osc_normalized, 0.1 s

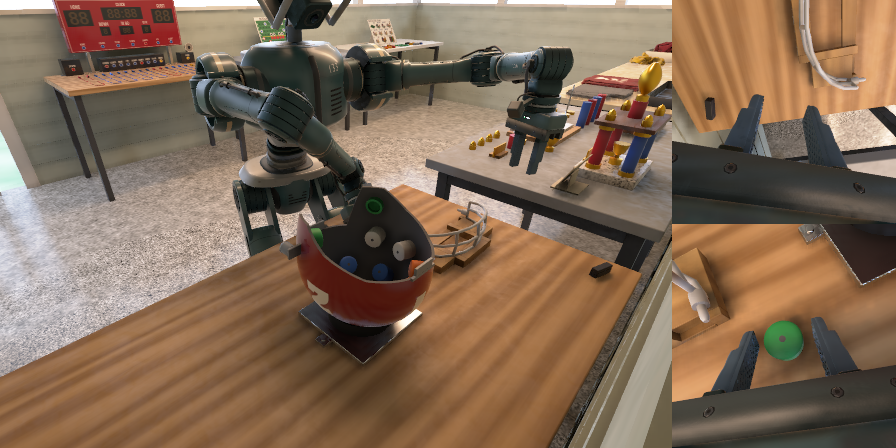R 387 43 24, 69 1 -73, 1 -100 0, 54. L 521 325 236, 0 -1 -100, -99 13 -1, 40. Base. Camera 1020 -420 556, -75 41 -51, 48 88 0

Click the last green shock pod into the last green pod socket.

[0.000, 0.000, 0.000, 0.000, 0.000, 0.000, 0.75, 0.000, 0.000, 0.000, 0.000, 0.000, 0.000, 0.27, 0.000, 0.000, 0.000]
